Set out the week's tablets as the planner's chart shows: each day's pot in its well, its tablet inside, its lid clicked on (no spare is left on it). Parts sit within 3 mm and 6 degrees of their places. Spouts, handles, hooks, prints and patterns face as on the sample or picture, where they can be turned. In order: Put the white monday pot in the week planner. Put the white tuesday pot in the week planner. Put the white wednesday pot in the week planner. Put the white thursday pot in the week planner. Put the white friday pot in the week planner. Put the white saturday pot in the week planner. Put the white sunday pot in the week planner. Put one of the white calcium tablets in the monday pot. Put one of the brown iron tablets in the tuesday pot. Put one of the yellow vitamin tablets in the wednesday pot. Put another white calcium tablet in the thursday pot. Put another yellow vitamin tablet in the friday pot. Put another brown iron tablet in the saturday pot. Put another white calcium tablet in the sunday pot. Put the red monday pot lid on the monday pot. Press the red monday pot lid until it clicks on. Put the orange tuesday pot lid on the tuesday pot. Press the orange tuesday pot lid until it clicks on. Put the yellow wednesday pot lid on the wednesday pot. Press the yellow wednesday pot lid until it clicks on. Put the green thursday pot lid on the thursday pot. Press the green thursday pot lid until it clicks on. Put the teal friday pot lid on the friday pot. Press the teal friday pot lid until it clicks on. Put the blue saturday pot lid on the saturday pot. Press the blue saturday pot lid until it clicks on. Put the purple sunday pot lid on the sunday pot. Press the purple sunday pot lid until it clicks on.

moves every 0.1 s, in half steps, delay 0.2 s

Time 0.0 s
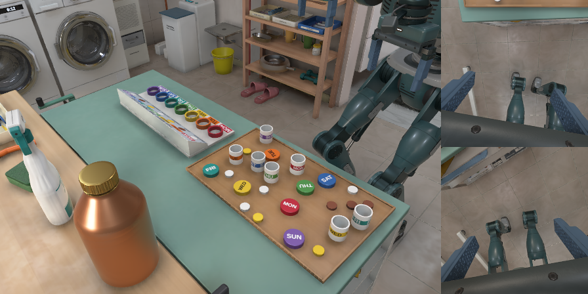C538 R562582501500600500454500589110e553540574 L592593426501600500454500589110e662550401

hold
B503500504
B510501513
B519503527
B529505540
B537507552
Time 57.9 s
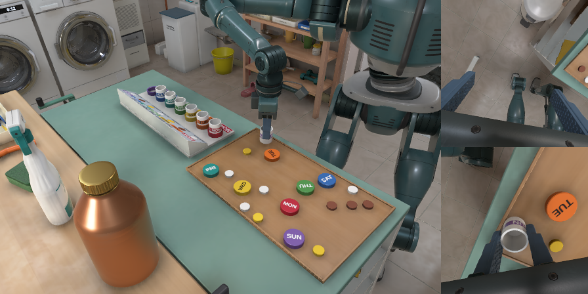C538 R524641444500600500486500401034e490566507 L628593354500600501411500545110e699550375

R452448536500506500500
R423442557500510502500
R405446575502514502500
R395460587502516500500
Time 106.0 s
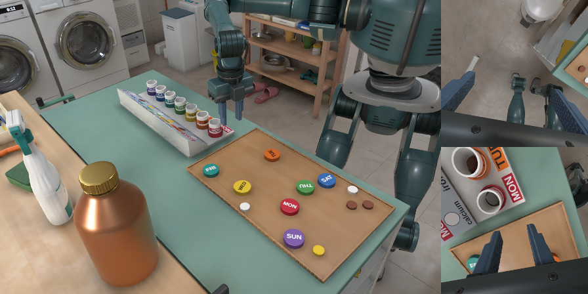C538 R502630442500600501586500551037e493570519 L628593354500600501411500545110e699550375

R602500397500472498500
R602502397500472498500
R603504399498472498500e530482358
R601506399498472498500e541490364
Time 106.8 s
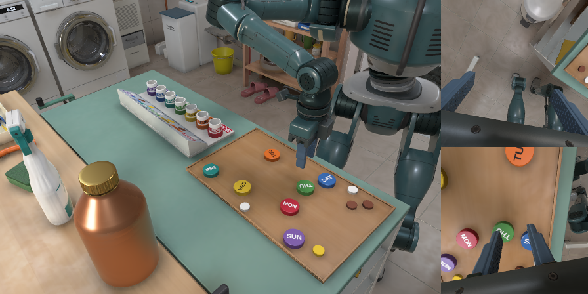C538 R544632400500600500558500581037e498559460 L628593354500600501411500545110e699550375

R575530424498480498500
R554528443498486498500
R528520466498492498500
R511512484498496500500
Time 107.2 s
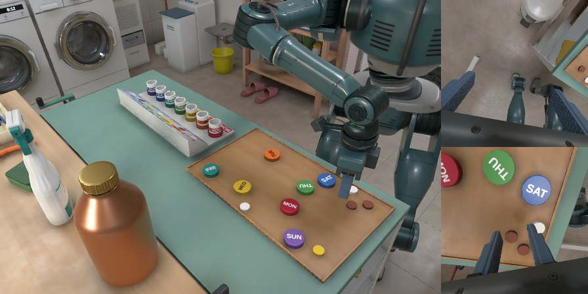C538 R561638383500600501544499590037e514563438 L628593354500600501411500545110e699550375

R501506496
hold
hold
hold
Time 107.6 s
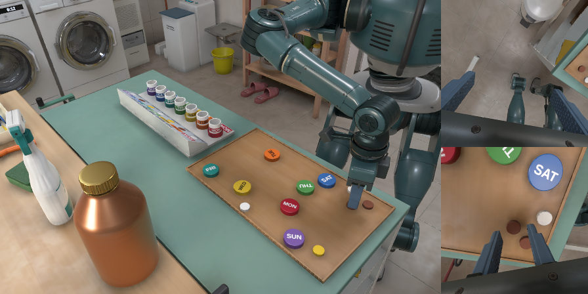C538 R564641379500600500541500591037e518566434 L628593354500600501411500545110e699550375

R498506498
R498512498
R498518498
R500518498
R500514500
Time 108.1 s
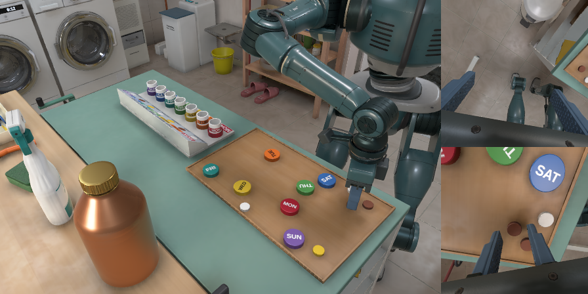C538 R564642379500600500541500591037e518567434 L628593354500600501411500545110e699550375

R500508500
hold
hold
R500500500500500500496
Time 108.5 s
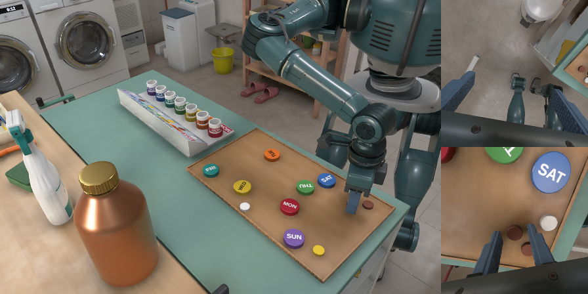C538 R563645379500600500541500591037e518568434 L628593354500600501411500545110e699550375

hold
R500502500500500500496
hold
R500500500500500500496
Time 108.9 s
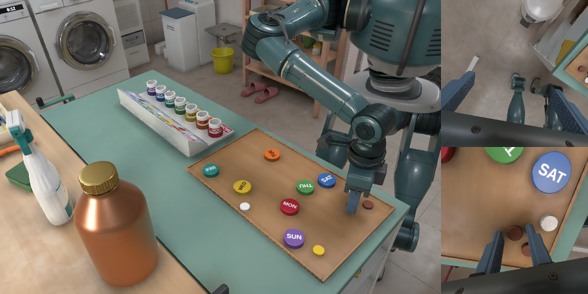C538 R563645379500600500541500591033e518568434 L628593354500600501411500545110e699550375

hold
R500500500500500500496
hold
R500500500500500500497
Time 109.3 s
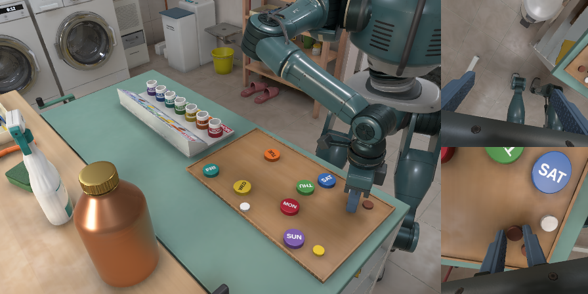C538 R563645379500600500541500591025e519568434 L628593354500600501411500545110e699550375

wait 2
R496490501500500500496
R493476505500500500509
R477460521
R461448540
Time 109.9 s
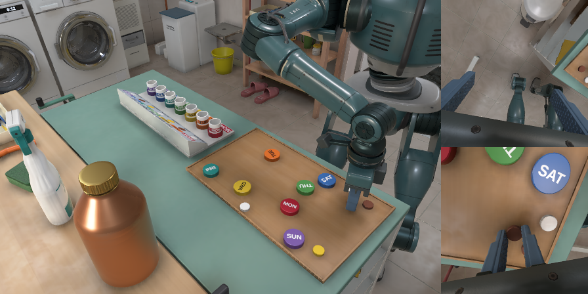C538 R563644379500600500541500591021e518568434 L628593354500600501411500545110e699550375

R435442563
R416446581500500500509
R402460594e424474612
R399474599e434480621
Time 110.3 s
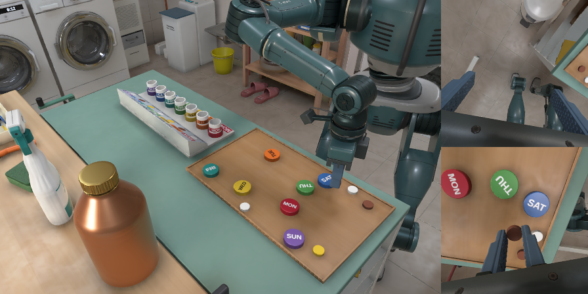C538 R553633390500600499541501591022e509562443 L628593354500600501411500545110e699550375

R397488601502502502500
R397498601
R397502601
R398502603502500502500
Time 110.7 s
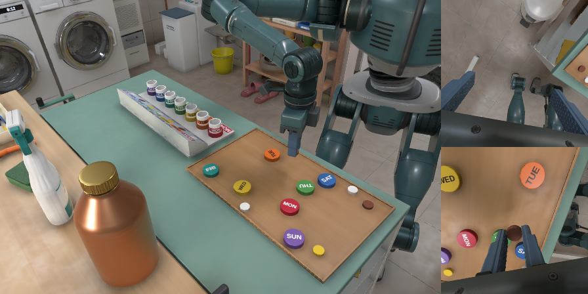C538 R533628411500600499542501591022e495558469 L628593354500600501411500545110e699550375

R398502603
R398502603502502502500
R398502603
R398500603502502502500
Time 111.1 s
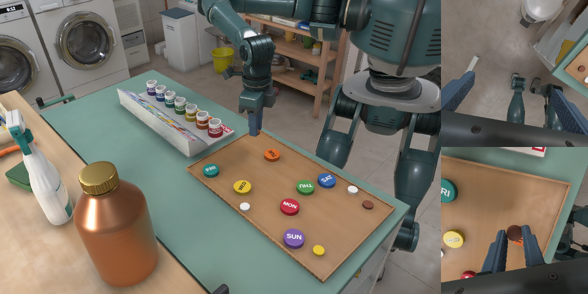C538 R512629432501600499542500591022e490564499 L628593354500600501411500545110e699550375

R397500601
R398502603
R396502606502502502500e544534579
R398500605e541534565
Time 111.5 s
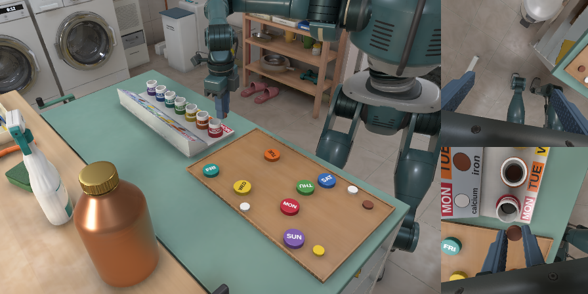C538 R492629453501600499543500590022e495572525 L628593354500600501411500545110e699550375

R400500603e536530550
R399500601e530518539
R399500601e521510526
R400500603502502502500e513506516
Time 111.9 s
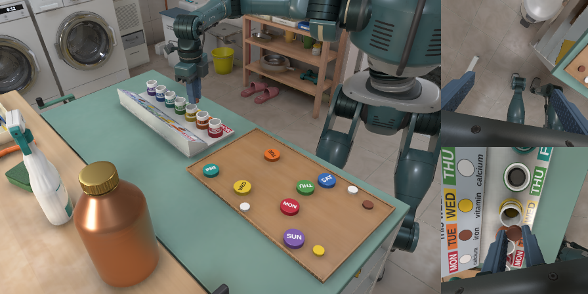C538 R471629475501600499543500590022e504579540 L628593354500600501411500545110e699550375

R403500600e503502504
R408502593e495498495
R425508574e490494490
R445514553e488492488
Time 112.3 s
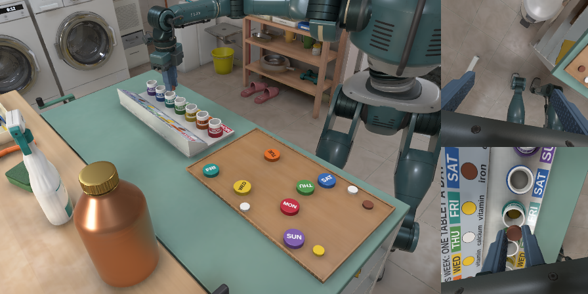C538 R451630496501600499544500590022e508580544 L628593354500600501411500545110e699550375

R467520531e492498491
R484522513
R494514501500500500500
R500504500
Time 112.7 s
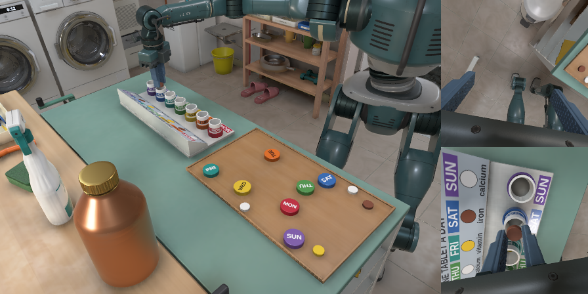C538 R441633506500600500544500590022e506579543 L628593354500600501411500545110e699550375

hold
hold
R502504500
R502510502
R502508502
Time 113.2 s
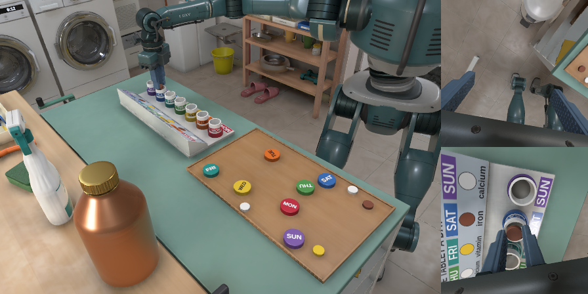C538 R441634506500600500544500590022e506579542 L628593354500600501411500545110e699550375

R500504500500500500510
R500500498500500500504
hold
hold
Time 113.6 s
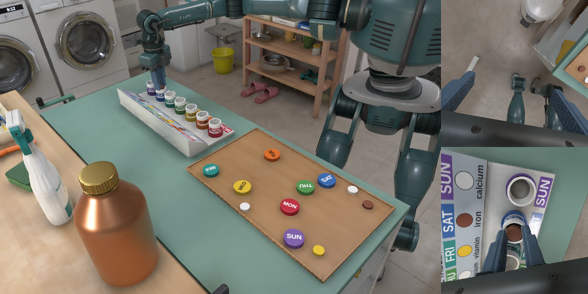C538 R441636506500600500544500590023e506580543 L628593354500600501411500545110e699550375

hold
hold
hold
hold
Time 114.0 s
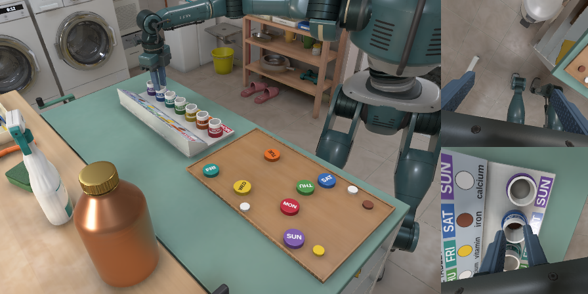C538 R441636506500600500544500590026e506580542 L628593354500600501411500545110e699550375

R505496513
R509492525
R511496526
R508502519
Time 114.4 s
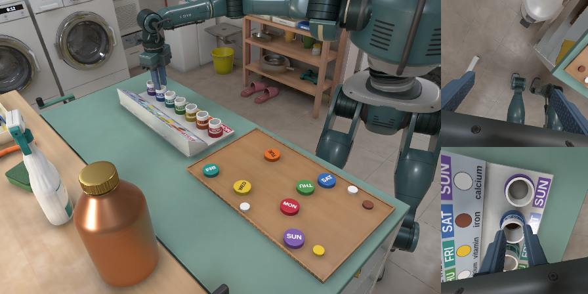C538 R442635508500600500544500590026e508580544 L628593354500600501411500545110e699550375

R504514511
R501524504
R500530502
R498532500
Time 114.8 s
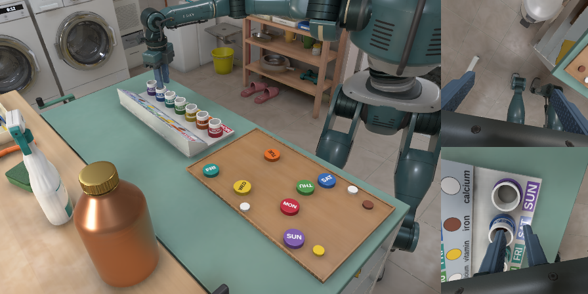C538 R443636511500600500544500590026e509581546 L628593354500600501411500545110e699550375

R498528500
R500520500e502510500
R502510500e500506500
R502504498e502502502
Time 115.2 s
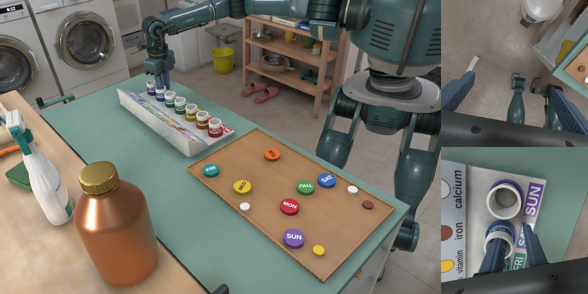C538 R443643511500600500544500590026e509580546 L628593354500600501411500545110e699550375

R504502497
hold
R502498500
R502492500
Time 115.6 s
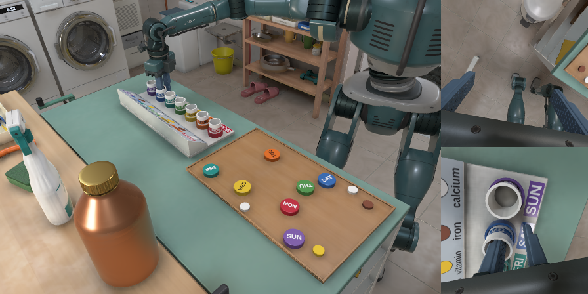C538 R444643511500600500544500590026e509581546 L628593354500600501411500545110e699550375

R500480500
R498468500
R498464500
R498466498
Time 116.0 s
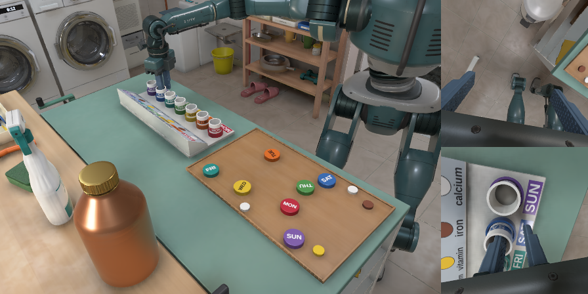C538 R444639511500600500544500590026e509581546 L628593354500600501411500545110e699550375

R494478491
R490490481
R490498478
R492502481
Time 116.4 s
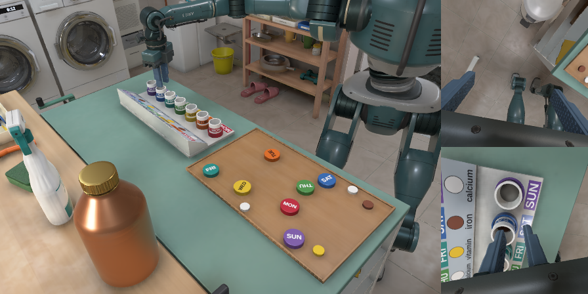C538 R443634509500600500544500590026e509580545 L628593354500600501411500545110e699550375

R496500489
hold
hold
hold
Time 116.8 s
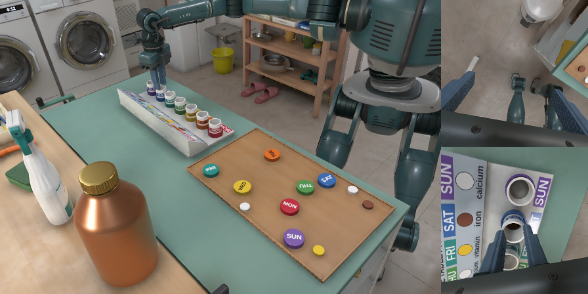C538 R441634506500600500544500590026e506579543 L628593354500600501411500545110e699550375

R503494493500502502500
R507488484500508502511
R521480459500520500500e497506494
R533476430500532500500
R546476401500544500500
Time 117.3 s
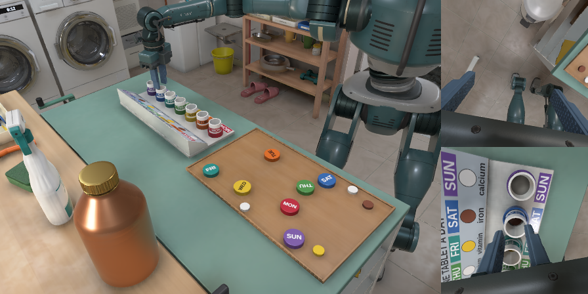C538 R442633504500600500548500588034e506579543 L628593354500600501411500545110e699550375

R557484385500552500500
R564492376498556500500
R563498374498558500500
R565500373498558500500
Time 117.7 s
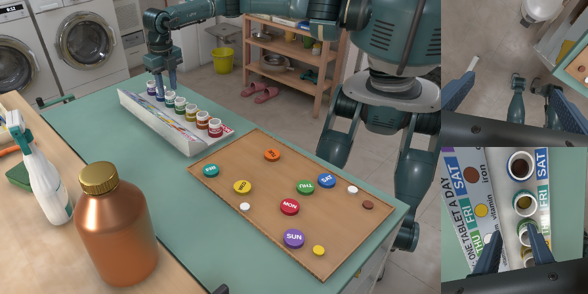C538 R453628483500600501574500568037e503577539 L628593354500600501411500545110e699550375

R565500373498558500500
R565500373498560500500
R565500373498560500500
R565500371498558500500e474464399
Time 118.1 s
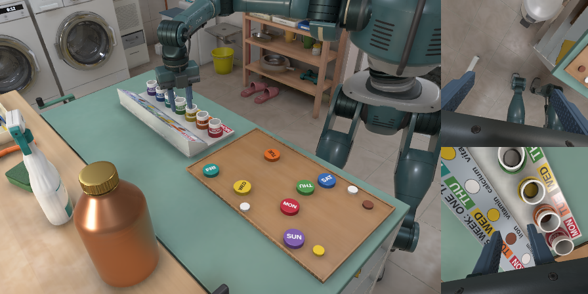C538 R468628453499600501596500526037e494570522 L628593354500600501411500545110e699550375

R565500373498558498500
R563504374498560498500
R566514375498558498500
R565522373498558500500
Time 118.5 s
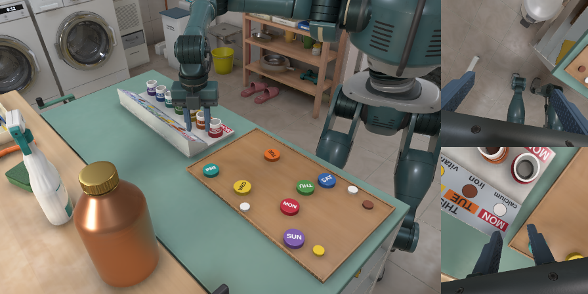C538 R479627430500600501599500490037e490565505 L628593354500600501411500545110e699550375

R566528375498558500500
R566534377498558500500
R564536380498556500500e539506376
R555534396500550500500
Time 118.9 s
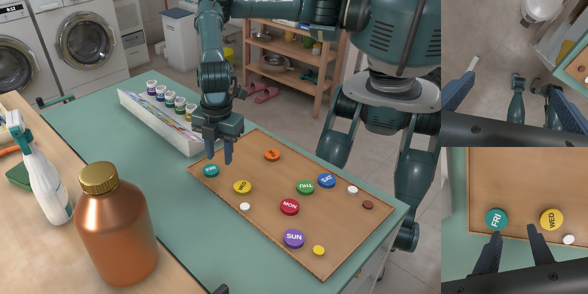C538 R493632403500600501586500450037e491562479 L628593354500600501411500545110e699550375

R543530416500540500500
R527524448498526500500
R513514473498512500500
R502506491498504500500
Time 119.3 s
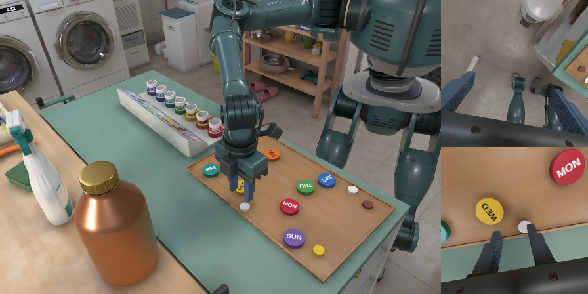C538 R504639382500600501564501423037e501566453 L628593354500600501411500545110e699550375

hold
R498500500
hold
R500500500
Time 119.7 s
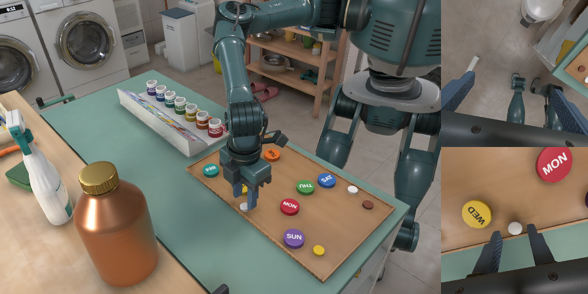C538 R504640381500600500563500422037e502566452 L628593354500600501411500545110e699550375

R500506500
R500514500
R502520500
R502520500
R500514500
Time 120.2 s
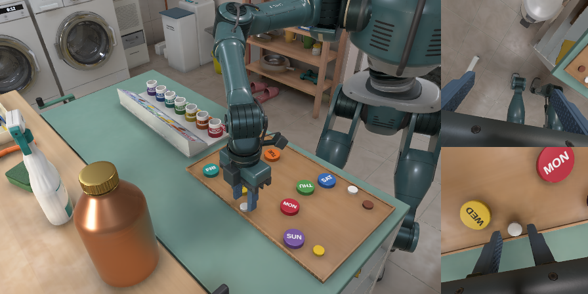C538 R504642380500600500563500422037e502567452 L628593354500600501411500545110e699550375

R500508500
hold
hold
R500500500500500498496
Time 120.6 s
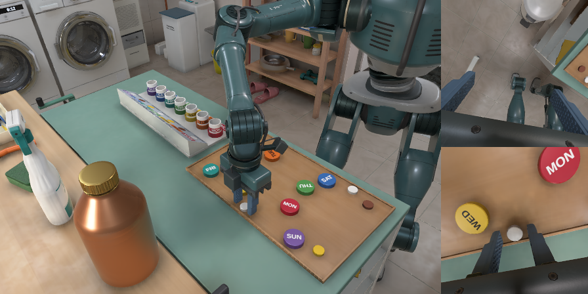C538 R504645380499600500563500422037e502568452 L628593354500600501411500545110e699550375

hold
R500502500500500500496
hold
R500500500500500500496
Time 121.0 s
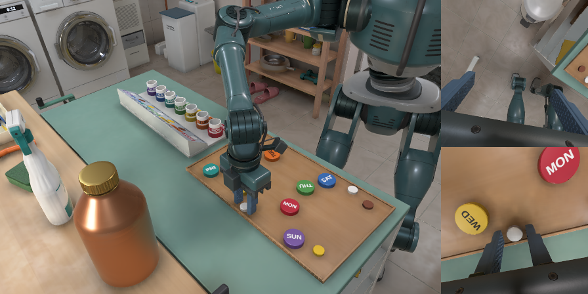C538 R504645380500600500563500422029e502569452 L628593354500600501411500545110e699550375

hold
R500500500500500500496
R500500500
R500500500500500500497
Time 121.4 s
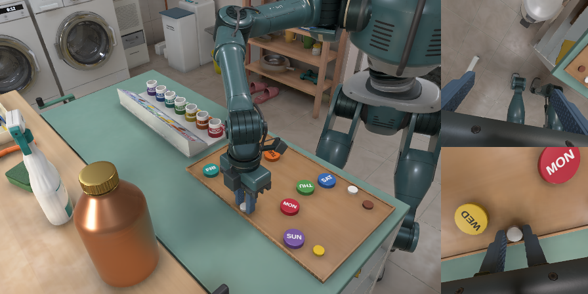C538 R504645380500600500563500422022e502569452 L628593354500600501411500545110e699550375

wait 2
R497482505500502500496
R490460514500504500509
R477434539500506500500
R462422566500510500500
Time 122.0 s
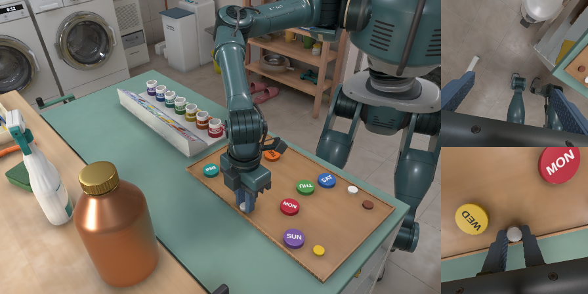C538 R504644381500600500562500422021e502568452 L628593354500600501411500545110e699550375

R446426592500516502509
R438442612502520502500
R432468621502522500500e469488622
R430488625502522500500e477500625
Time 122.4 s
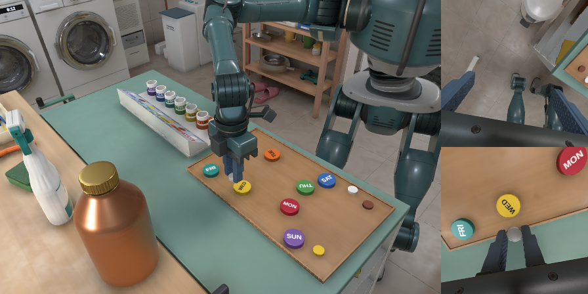C538 R497629394500600499556500417022e495561467 L628593354500600501411500545110e699550375

R430500625502522500500
R430502625502522502500
R430502625502522502500
R430500625500522500500
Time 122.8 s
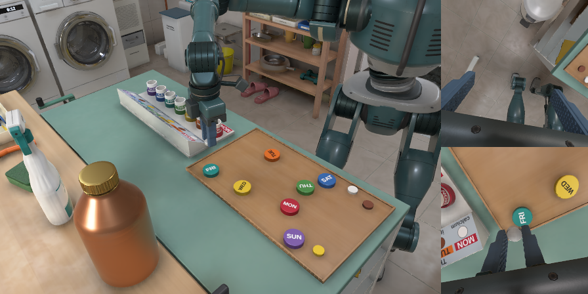C538 R483625420500600500543500409022e490561493 L628593354500600501411500545110e699550375

R432498625500522500500
R432498625502524502500
R432500625502522502500
R432500625502522500500
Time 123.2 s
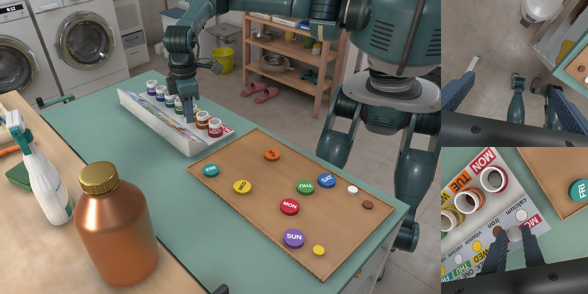C538 R468626449500600499525499403022e494570522 L628593354500600501411500545110e699550375

R431500627502522500500
R432500625502522502500e529534547
R432500625500522502500
R434502623500522500500
